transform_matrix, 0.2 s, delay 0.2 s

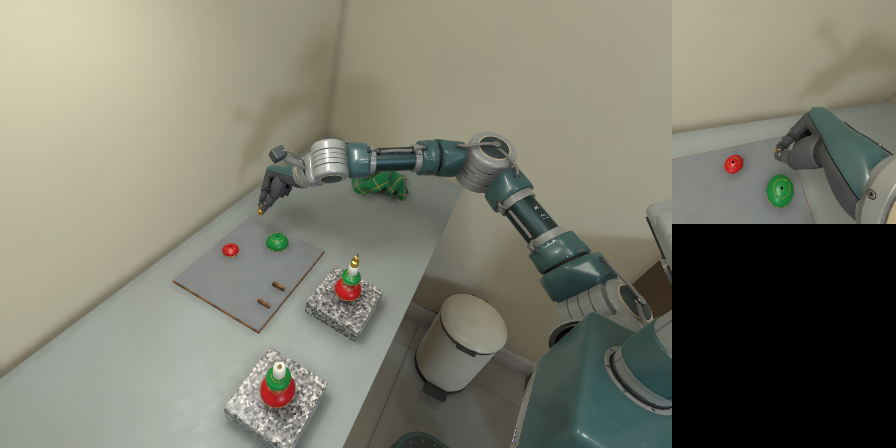R 735 -81 892, 21 39 -90, 88 -47 1, 0, tips 14 39 126, 17 50 125, 7 43 69, -10 40 61, -21 40 56. Camera 286 387 1429, 35 -66 -67, -81 -57 14
matrix: 0.416 0.884 0.213 0.735 0.793 -0.467 0.391 -0.081 0.446 0.007 -0.895 0.892; gripper: 0.000; thumb: 0.014 0.039 0.126; index: 0.017 0.050 0.125; middle: 0.007 0.043 0.069; ring: -0.010 0.040 0.061; little: -0.021 0.040 0.056

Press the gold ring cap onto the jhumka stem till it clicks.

matrix: 0.311 0.936 0.164 0.661 0.839 -0.351 0.415 -0.019 0.446 0.008 -0.895 0.924; thumb: 0.017 0.048 0.123; index: 0.017 0.048 0.124; middle: 0.007 0.043 0.068; ring: -0.010 0.041 0.060; little: -0.021 0.041 0.055
